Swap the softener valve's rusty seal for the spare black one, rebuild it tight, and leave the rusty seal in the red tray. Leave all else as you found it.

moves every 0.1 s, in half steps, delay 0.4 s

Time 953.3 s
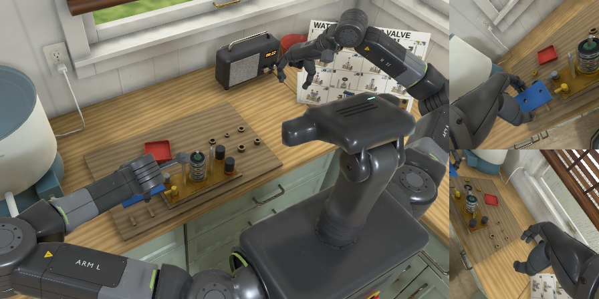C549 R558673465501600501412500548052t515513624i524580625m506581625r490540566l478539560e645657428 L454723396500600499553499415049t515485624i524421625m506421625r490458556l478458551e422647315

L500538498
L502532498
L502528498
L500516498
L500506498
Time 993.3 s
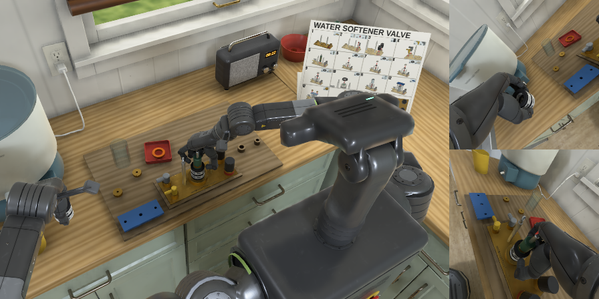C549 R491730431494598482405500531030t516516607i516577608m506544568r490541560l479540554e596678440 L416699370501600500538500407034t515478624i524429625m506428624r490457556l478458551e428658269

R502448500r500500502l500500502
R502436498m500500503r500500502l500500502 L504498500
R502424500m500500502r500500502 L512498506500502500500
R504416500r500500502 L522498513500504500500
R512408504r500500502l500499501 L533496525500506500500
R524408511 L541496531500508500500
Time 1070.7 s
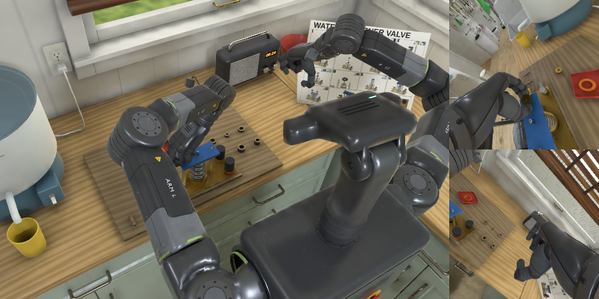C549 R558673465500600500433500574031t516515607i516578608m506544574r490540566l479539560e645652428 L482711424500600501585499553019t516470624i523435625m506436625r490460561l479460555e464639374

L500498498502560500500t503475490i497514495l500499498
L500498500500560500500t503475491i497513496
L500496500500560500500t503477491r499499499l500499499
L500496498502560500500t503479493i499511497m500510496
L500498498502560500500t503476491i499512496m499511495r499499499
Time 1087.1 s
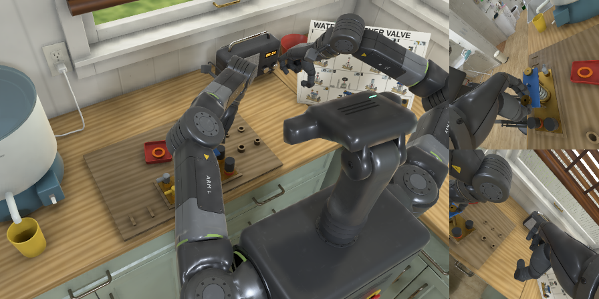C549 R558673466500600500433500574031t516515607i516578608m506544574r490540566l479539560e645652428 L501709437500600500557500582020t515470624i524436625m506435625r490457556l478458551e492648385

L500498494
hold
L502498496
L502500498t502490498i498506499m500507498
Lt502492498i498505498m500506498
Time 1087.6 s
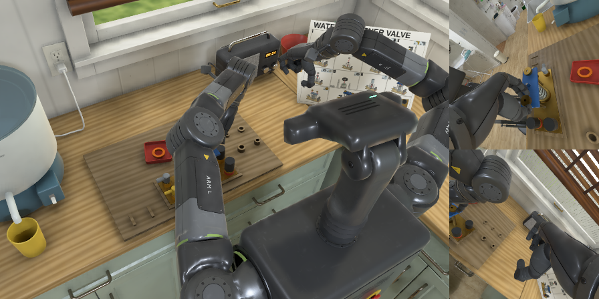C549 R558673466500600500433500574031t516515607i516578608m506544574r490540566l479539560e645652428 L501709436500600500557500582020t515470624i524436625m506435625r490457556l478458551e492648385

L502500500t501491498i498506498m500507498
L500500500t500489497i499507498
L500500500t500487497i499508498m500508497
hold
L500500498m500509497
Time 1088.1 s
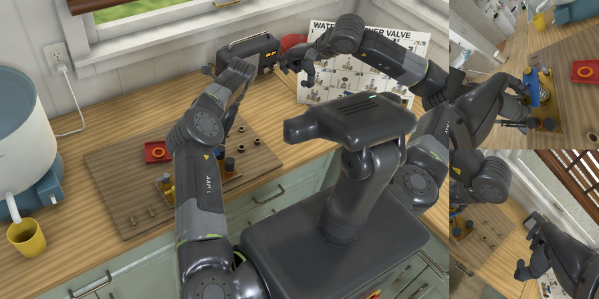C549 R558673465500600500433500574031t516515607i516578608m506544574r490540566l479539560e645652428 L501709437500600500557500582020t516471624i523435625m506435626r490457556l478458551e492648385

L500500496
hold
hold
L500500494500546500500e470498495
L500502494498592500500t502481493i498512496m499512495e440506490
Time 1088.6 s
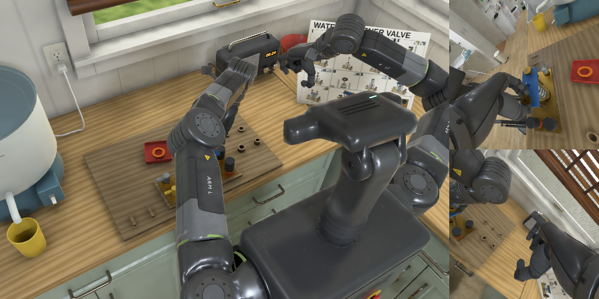C549 R558673466500600500433500574031t516515607i516578608m506544574r490540566l479539560e645652428 L501710437500600500557500582020t515470624i523435625m506434626r490457556l478458551e492648385

L500500496500614500500t501478492i498513496m499513495e419514483
L500498496502616498500e421506481
L500498496502618498500m500512495e417502473
L500498496500616500500e421500469
L500498496500614500500e417500461
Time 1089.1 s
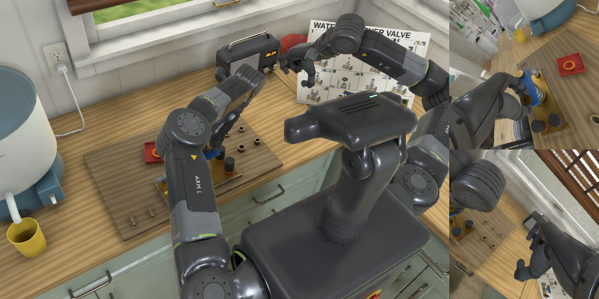C549 R558673466499600500433500574031t516515607i516578608m506544574r490540566l479539560e645652428 L501710436500600499590501543019t517470624i523436625m506436625r490457556l478458551e482649383

L498498496500614500500
L498498498500614498500e416498447
L498498496500614498500
L498498496500616498500t499477491i499511496m500511495
L498498496500614500500t499482494i499509497m500508496
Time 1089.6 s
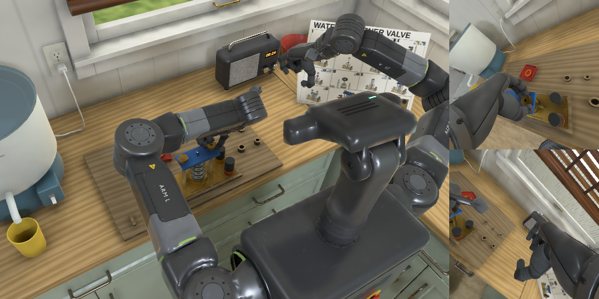C549 R558673466499600500433500574031t516515607i516578608m506544574r490540566l479539560e645652428 L501710436500600499582500443019t516471624i523437625m506436625r490457556l478458551e460648374

L498498496502602498500t500494499i500503499m500503499e452496450
L498498498500592498500t500501500i499500500m499500500
L498498498500560498500t501502500i499499500m500499500e485486480
L498498498500496498500t500502500i499498500m500498500
L498498498500444498500t500502500i500498500m500498500
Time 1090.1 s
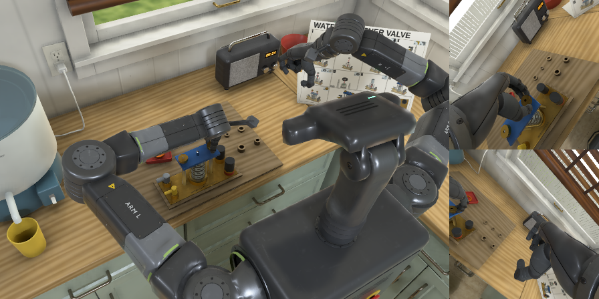C549 R558673466500600500433500574031t516515607i516578608m506544574r490540566l479539560e645653428 L501710436499600499495499400020t516471624i524436625m506436625r490457556l478458551e442649359

L500500498500414500500t499505500i500495500m500495500r500501501l500501501
L500498498500398500500t499504500i501494500r500501502
L500498498500386500500i501496500r500501505l501502505
L500498500500384502500r500501504l501501503
L500498498500382502500t499500500i500501500r500501507l501501506
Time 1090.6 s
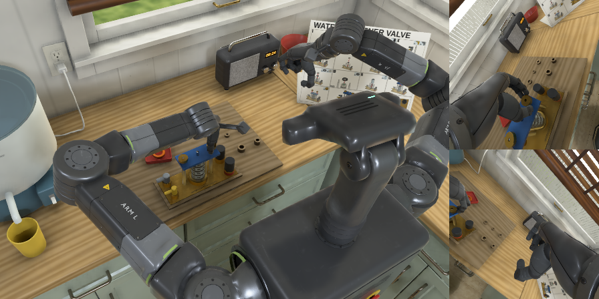C549 R558673466500600500433500574031t516515607i516578608m506544574r490540566l479539560e645652428 L501710436500600499504499400027t516475624i523433625m506433625r490457556l478458551e443645360

L500498498498382502500l500501504
L500498498498384502500t499494500i500505500m501505500r500501505l500501504e586538553
L500498496498384502500i500505500
L500500494498384500500i500505500m500505500
Re502500498 L500500494498384500500t501500500i500505500m500505500e587506531
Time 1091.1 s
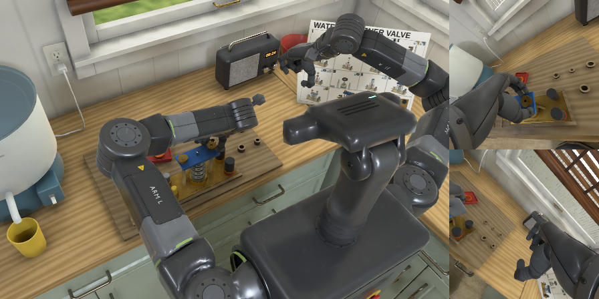C549 R558673466500600500433500574031t516515607i516578608m506544574r490540566l479539560e645652428 L501710436501600500588499452033t515477624i524429625m506429625r490459564l479461557e462646375

L500500494498384502500t501495499i500502500m500503499e591482523
L500496496500384502500t501486496i499505498m500506497r500499498l501499498e593474519
L500494498502434500500t502476492i498509496m499509495r500500497
L498496498502524500500t503476492i498510497m499509496l501499497e492490498
L498498496500590498500i498512496m499512495r500500497e442502488
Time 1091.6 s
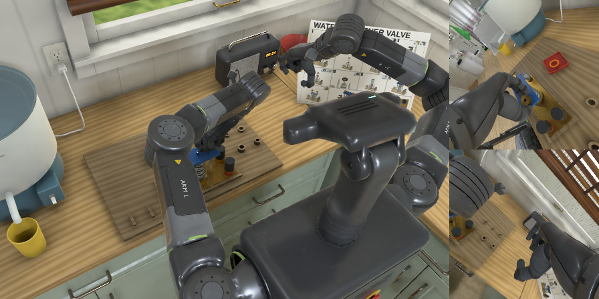C549 R558673466500600500433500574031t516515607i516578608m506544574r490540566l479539560e645652428 L501711436500600499585501552023t515474625i524435626m506435626r490460566l478461559e483651384

L498496496500614498500m500511496r500500497l500500498e423508483
L498496496500616498500r500500497l500500498e419510477
L498496498502616500500r500500497l500500498e417510471
L498496498502614500500e419508467
L498496498502614500500t502477492r500499497l500499498
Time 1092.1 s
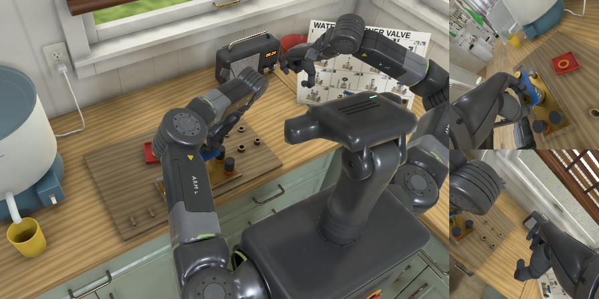C549 R558673466500600500433500574031t516515607i516578608m506544574r490540566l479539560e645652428 L501711436500600499594500533019t515470624i523435625m505436624r490460562l479460556e479649383

L498496498500614500500e414494449
Re502506500 L498496498500616500500
L498496498500616498500r500499498l500499498
L500496498500616498500
L500496498502608498500t501488497i499506499m500505498r500499500l500500499e444496444
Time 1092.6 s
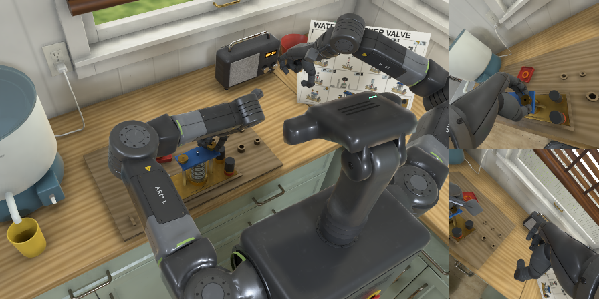C549 R558673466500600500433500574031t516515607i516578608m506544574r490540566l479539560e645651428 L501711436500600499576500435019t515470624i523436625m506436625r490459558l479459553e457649372

L500496498502596498500t500501500i500501500m500501500r500501501l500501501
L500496498500584498500i500499500m500499500e475494471
L500496500500532498500t500502500i500499500m500499500e496484492
L500496498500466498500t500501500i500498500m500498500
L500500496500426498500t500502500i500497500m500497500
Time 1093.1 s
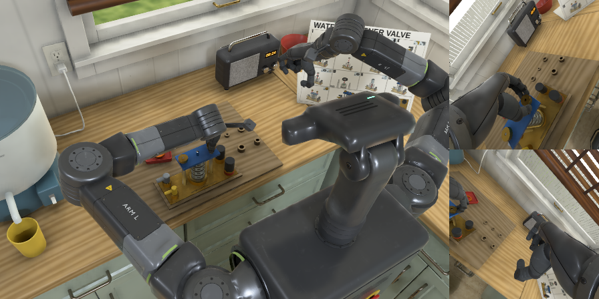C549 R557673466500600500433500574031t516515607i516578608m506544574r490540566l479539560e645653428 L501711436499600499488499401021t515471624i524435625m506435625r491459557l478459551e441649358

L500498498502404500500t500503500i500496500m500496500
L500498498500390502500t500504500i500498500r500500502l501500502
L500496500500384502500i500499500m500498500r500500504l501501504
L498498500500382502500i500499500m500499500r500501504l500501503
L498498498500382502500m500499500r500500505
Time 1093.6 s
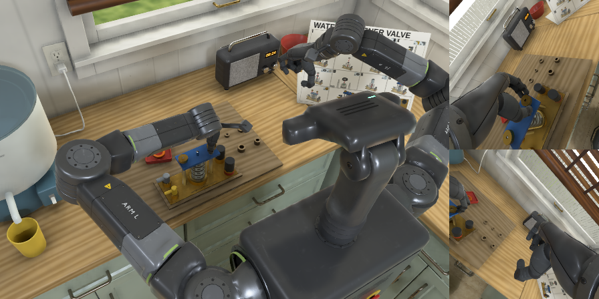C549 R558673466500600500433500574031t516515607i516578608m506544574r490540566l479539560e645652428 L501710436501600499523499403029t515475624i524431625m506431625r491460557l478459552e444646361

L500498496500382502500t500497500i500502500m501502500r499500505l500501504
L500498496500384502500t500495500i500504500m501504500e586542551
L500498496498384502500i500504500
L498500496496384500500t500496500i500504500m500505500r500500501e583522535
Re500502500 L500500496498382500500t500496500i500504500m500505500e591488527
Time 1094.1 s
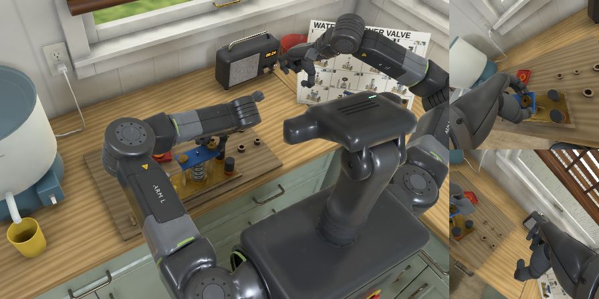C549 R558673466500600500433500574031t516515607i516578608m506544574r490540566l479539560e645652428 L501710436501600501596500471030t515476624i524431625m506431625r490460565l478461557e464647376

L500498496500384502500t501497499i500501499m499502499e591476521
L500496496500400502500t502488497i499505499m499505498r500500498l501499499e581482515
L500496496500478500500t503479493i498509497m499509496r500500497l501500497e526486503
L498496496500562498500t503478493i498511497m500510496e464494493
L498496494500608498500t502482494r500500497l501500497e423512485
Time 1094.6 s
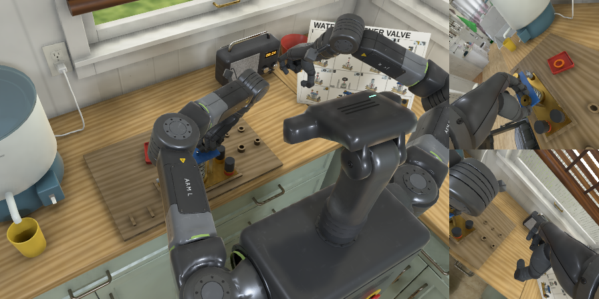C549 R558673466500600500433500574031t516515607i516578608m506544574r490540566l479539560e645652428 L501711436500600499573501568022t514472624i524435625m506434625r490460566l478461559e485650384

L498496496502616498500t501480493i499512496m500510496r500500497e417512479
L498496498502616500500t500478492i499512496m500510496l500499498e419506473
L498496498502614500500r500500497l500500498e421500469
L498496498500614500500i498511497l500500498e419504463
L498496498500614500500
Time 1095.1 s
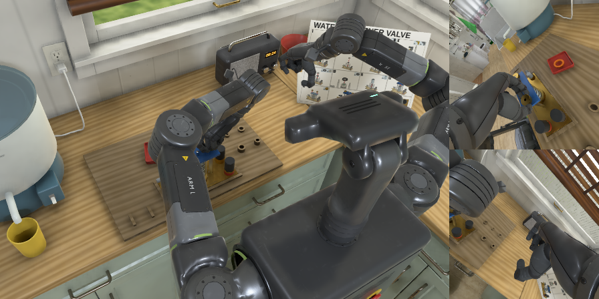C549 R558673466500600500433500574031t516515607i516578608m506544574r490540566l479539560e645652428 L501711436501600499597500522019t516470624i524435625m506436625r490460562l479461555e477650382

L498496498502614498500r500499497l500499498
L498496498502616498500
L498496498500616498500
L498496498500612498500t501483494i499508497m500508497
L500496498502600498500t500494498i500503499m500503499r500500501e452494450
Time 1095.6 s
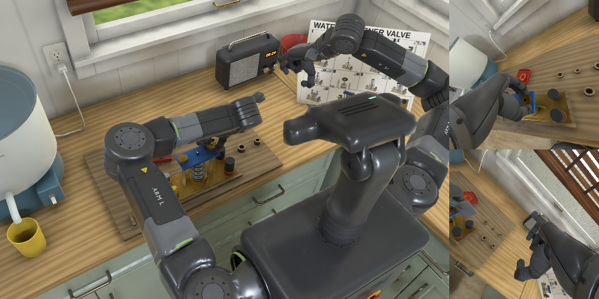C549 R558673466500600500433500574031t516515607i516578608m506544574r490540566l479539560e645653428 L501711436500600499569500427019t515470624i524436625m506436625r490460559l479460553e455649371

L500496498500590498500t500501500i500499500m500499500l500500501e475470467
L500496498500574498500t500501500m500499500e491458480
L500496500502542498500t500502500i499498500m500498500
Lt500502500i500498500m500498500
Lt500504500i500496500m500495500r500500501l500501501
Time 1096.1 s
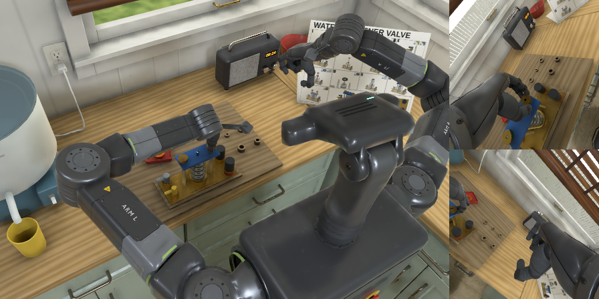C549 R557673466500600500433500574031t516515607i516578608m506544574r490540566l479539560e645653428 L501711436499600499480499402021t515471624i524435625m506435625r490460558l478459552e441647357

Lt500505500i500496500m500496500r500500503l500500502
L498498498t500503500r500500504l501502503
Ll501501505
L500498496500478500500
L500498496500446500500r500500502e514490514
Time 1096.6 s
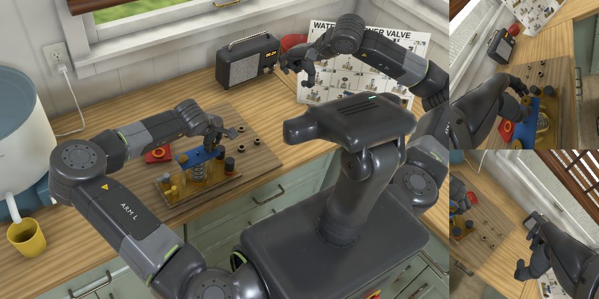C549 R558673466500600500433500574031t516515607i516578608m506544574r490540566l479539560e645653428 L501711436500600500462500407030t515476624i524431625m506430625r490460559l478460553e440644356

L502498496502426500500r500500502l500500502
L502496498502410500500r500500502
L500496500500394500500r500500502
L500496500500386500500r500500502
L500498498500384502500
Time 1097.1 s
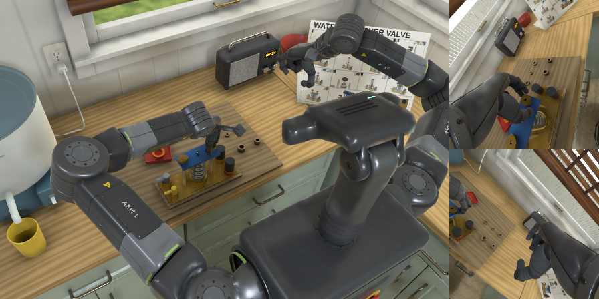C549 R558673466500600500433500574031t516515607i516578608m506544574r490540566l479539560e645653428 L501711436500600500501500400033t515478624i524429625m506429625r490460564l479461559e443642359

L500498496500384502500
L500498496500384500500t500499500i500501500m500502500
L502498498500384500500t500496500i500504500m500505500e580552551
L502498496498384500500e576568546
L500500494498384500500t500496500i500504500m500505500
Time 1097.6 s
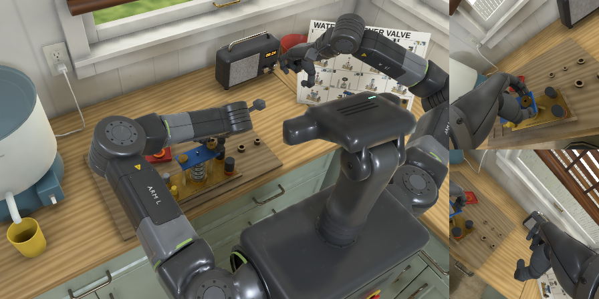C549 R558673466500600500433500574031t516515607i516578608m506544574r490540566l479539560e645653428 L501710436500600501580500440033t515477624i524429625m506429625r490460566l479461559e460642373

Re502500498 L500502494498384500500t500497500i500504500m499500500e583508527
L500500496498386500500t500497500i500504500m500499500e589480521
L500496498500392500500t500501500i500499500m500501500e585480517
L500496498500462500500t500493498i499503499m500505498r500500499l500500499
L500496496500548500500t501485496i499507498m500510497r500500497l500500498e476494495
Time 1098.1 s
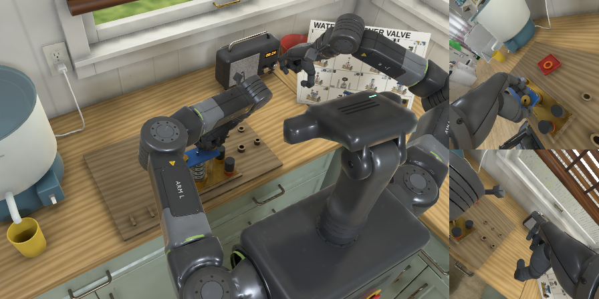C549 R558673466500600500433500574031t516515607i516578608m506544574r490540566l479539560e645652428 L501711436500600500587500549024t515473624i524434625m506434625r490460566l479461559e480652383

L498498494500602498500t502478493i498512497m499513495l501500497e430510486
L498496496502614498500r500500497e419512481
L498496498502616500500t501478493i498512497m500511496r500500497l501499497e421504475
L500496498502614500500e423500471
L500496498500616500500t501478492r500500497l500500498
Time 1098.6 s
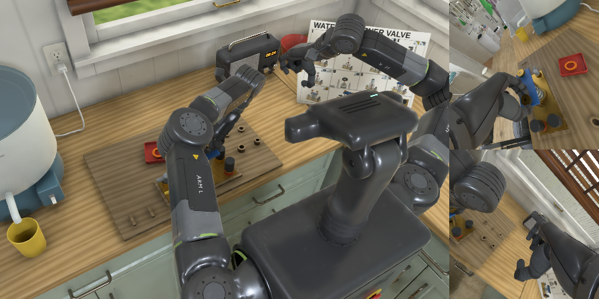C549 R558673466500600500433500574031t516515607i516578608m506544574r490540566l479539560e645652428 L501711436500600500589500546020t516470624i524435625m506436625r490460564l479461558e482649383

L500498498500614500500r500500497l500500498e418486455
L500498498500616500500e414496447
L500496498500614500500r500499497l500499498
L500498498502614500500
L500498498502614500500t501481494i499509497m500509496
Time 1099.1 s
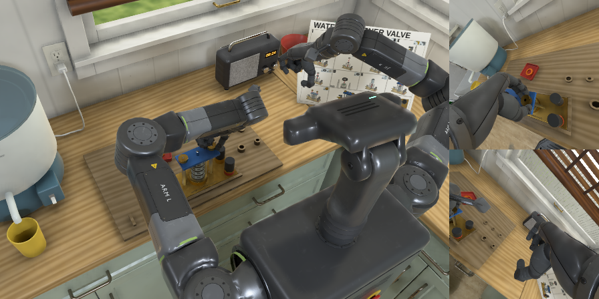C549 R558673465500600500433500574031t516515607i516578608m506544574r490540566l479539560e645652428 L501711436500600500584500446019t515470624i523436625m506436625r491460560l479461554e461648374

L500496498500604500500t500492498i500503499m500504499r500500501e448498448
L500498498500590498500t500501500i500499500m500499500r500501501l500501501e471476463
L500498498500576498500i500499500m500499500
L500496498500520498500t500501500i499498500m500498500
L500498498500458498500t500501500i500498500m500498500
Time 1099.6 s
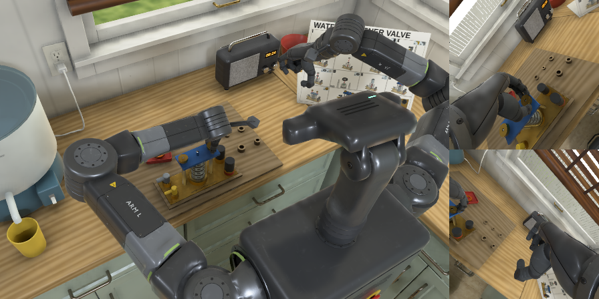C549 R557673466500600500433500574031t516515607i516578608m506544574r490540566l479539560e645652428 L501711436499600500500500400020t515471624i524436625m506436625r491459557l479460552e442648360

L500498496502420500500t500503500i500495500m500495500r500500501
L500498498502400500500t500505500i500495500r500500503l500500502
L500496498500388500500t500504500r500501504
L500496500500384502500l500499504
L500498500500384502500l500500503
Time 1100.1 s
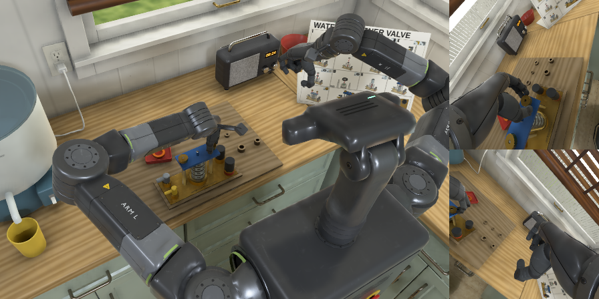C549 R558673466500600500433500574031t516515607i516578608m506544574r490540566l479539560e645652428 L501711436500600500499500400026t515474624i524433626m506433626r491460558l478461553e443644359

L500498498500384502500r500500502l500500503
L500498496500384502500t500496500i500504500m500504500r499499504l501501503e582538553
L500498496500384502500i500505500m500506500e578558547
L498500496498382500500t500496500i500505500
L498500496498382500500t500496501i500505500m500506500e583516533
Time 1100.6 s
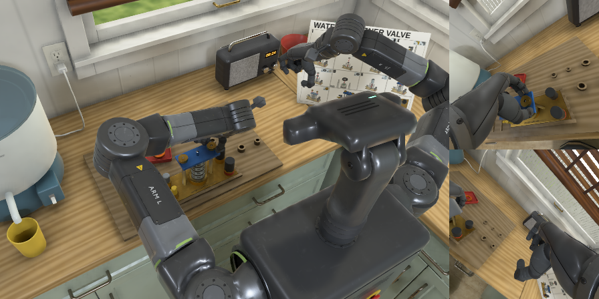C549 R558673466500600500433500574031t516515607i516578608m506544574r490540566l479539560e645652428 L501711436501600501585499447033t515478624i523429625m506429626r491461563l478461557e461645374

Re504498498 L500498494498384500500t500497500i500504500m500500499e589482525
L502496496500386502500t500496500m500500499e591472519
L502496496500414500500t500494498i500503499m500505498e568482512
L500496496500496500500t501485496i499508497m500510497r500500497l500500498e512490502
L500498496500574498500t502478493i498513496m499515495e454504492
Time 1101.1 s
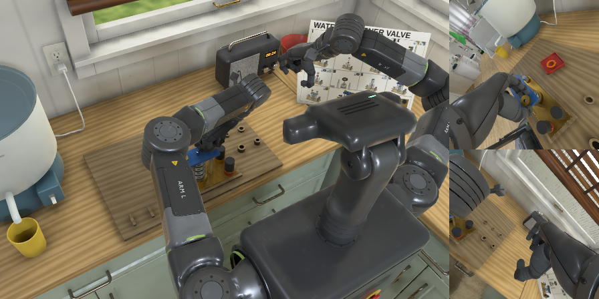C549 R557673466500600500433500574031t516515607i516578608m506544574r490540566l479539560e645652428 L501711436500600500588500548023t515473625i524435626m506434626r490460566l479461560e481651384

L500498496500610498500t502478492i498514495r500500497l501500497e425516484
L500496496502618500500t502478492i498513496r500500497l501499497e419512479
L500496498502618500500t502477492r500500497e419506473
L500496498502618500500t501477492r500500497l500500498
L500496498500618500500r500500497l500500498
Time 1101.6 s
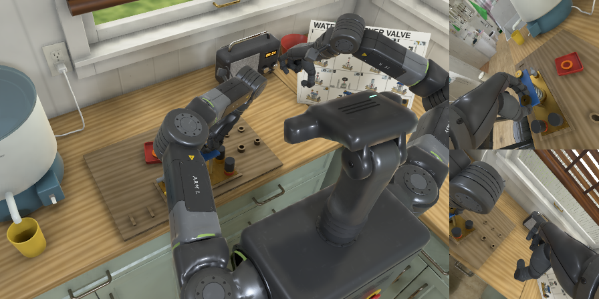C549 R558673466500600500433500574031t516515607i516578608m506544574r490540566l479539560e645652428 L501711436500600500592500540019t516471624i524436625m506436625r490460563l479461558e480650383

L500496498500616502500
L500496496500614500500r500499497l500499498
L500496496500614500500
L500496496500614500500t502480493i498511496m500511496l500499498
L498496496502612498500t501486496i499507498m500507497
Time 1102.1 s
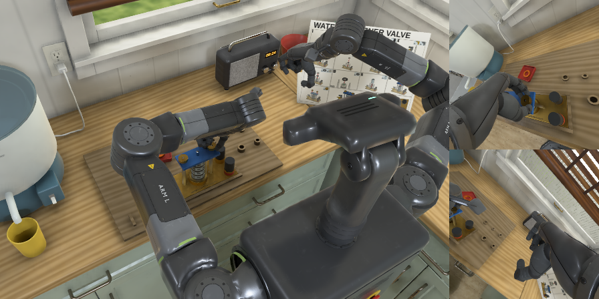C549 R558673466500600500433500574031t516515607i516578608m506544574r490540566l479539560e645652428 L501711436500600500579500439019t515471624i524437625m505436625r490460559l479460554e459647373

L498496498502600498500t500497499i500502499m500502499r500500501l500500501e452500452
L498498498500588498500t500501500i500499500m500499500
L500496498500552498500t500501500i500499500m500499500e483516485
L500498498500488498500t499501500i500498500m500498500e496522500
L498498498500436498500t499502500i500497500m500498500
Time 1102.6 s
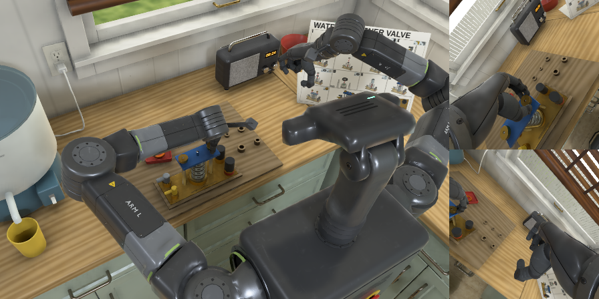C549 R558673466500600500433500574031t516515607i516578608m506544574r490540566l479539560e645652428 L501711436499600500485500401021t516472624i525436625m505435626r490460558l478459552e442647359

L500498498500408500500t499505500i500494500m500495500r500500502l500500501
L500496498500392500500t500504500i499495500l500500502
L502498498500384500500m501497500
L500498500500382500500r500500502
L500498498500384502500l500500502
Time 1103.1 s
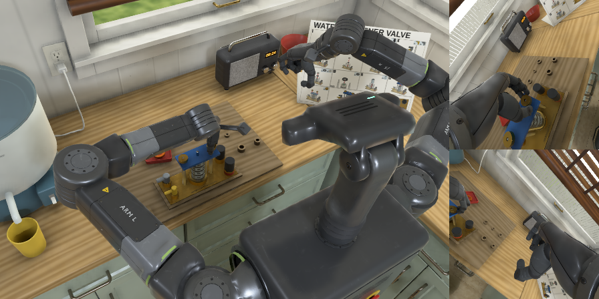C549 R558673466500600500433500574031t516515607i516578608m506544574r490540566l479539560e645652428 L501711436500600500508500400027t515475624i524432625m505432626r490460559l478459553e443648360

L498500496500384502500r500500502
L500498496500382502500r500500502
L500498496498382500500r500500502l500500502
Re500500500 L500498496498382500500r500500502e587520537
Re502500498 L500500496498384500500t500499500i500501500m500502500r500500503l501501503e587496529
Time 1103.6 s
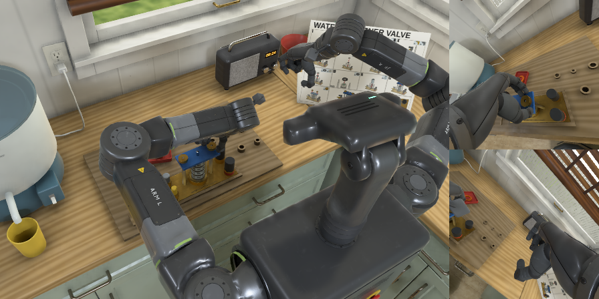C549 R558673466500600500433500574031t516515607i516578608m506544574r490540566l479539560e645652428 L501711436501600501589500455033t515477624i524429625m506429626r490460562l478460556e462649376

L500498496498384500500t500495500i500505500m500506500e591478523
L500498496500386500500l501501501e587480517
L500494498502418500500t500495500i500505500m500506500
L500496498502464500500t500496500i500505500m500501499e530502507
Lt500496500i500501500
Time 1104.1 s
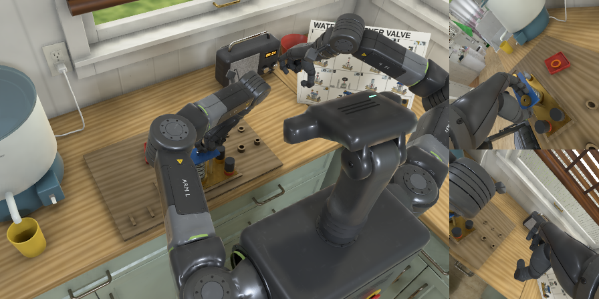C549 R558673466500600500433500574031t516515607i516578608m506544574r490540566l479539560e645652428 L501711436500600500577500564028t515475624i524432625m506433626r490460566l479460560e484651384

L500498496500500500500t500496499i500503499m500505498
L500498496t501488497i499507498m500510497r500500497l500500498
L500498496500502500500t501485495i499509497m499511496l501500497
L498498496498534500500t501485495r500500497e488498498
L498498496498578500500t501484495i498509498m499510497r500500497l501499497e458498493
